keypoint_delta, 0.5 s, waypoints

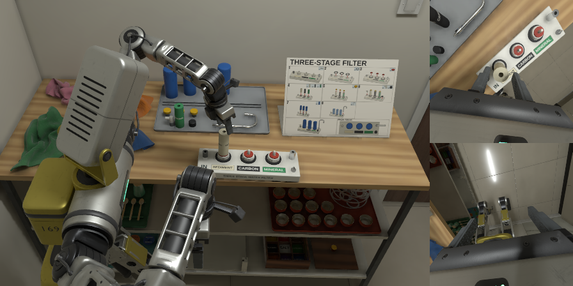R -26 825 532, 0 100 0, -1 0 -100, 110. L 45 908 1034, 22 97 13, 54 -1 -84, 47. Base. Camera 1938, 1 69 72, 100 -1 0

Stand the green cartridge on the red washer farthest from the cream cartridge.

R500500500 L467475570479507499443507466 B500500500
